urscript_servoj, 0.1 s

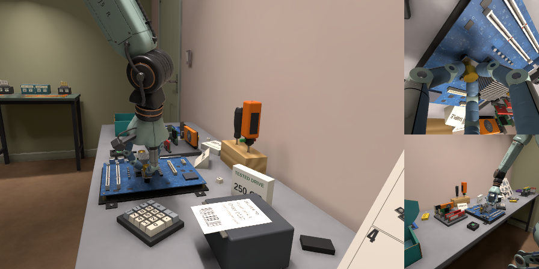R joints 2 15 125 35 37 -134, 360 70 66, -1 35 -94, -20 92 34, 18, tips 0 -19 146, 13 8 146, -14 10 147. Torso joints 214. Base. Camera 293 -525 303, 33 91 -25, 94 -33 4
servoj([0.0426, 0.2589, 2.1766, 0.6169, 0.6540, -2.3311])
rq_move(222)
set_thumb([0.000, -0.019, 0.146])
set_index([0.013, 0.008, 0.146])
set_middle([-0.014, 0.010, 0.147])
set_torso([0.214])
set_base([0.000, 0.000, 0.0000])

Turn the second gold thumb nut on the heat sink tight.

servoj([0.0418, 0.2569, 2.1796, 0.6180, 0.6497, -1.8832])
rq_move(253)
set_thumb([0.000, 0.002, 0.135])
set_index([-0.008, -0.004, 0.131])
set_middle([0.009, -0.006, 0.129])
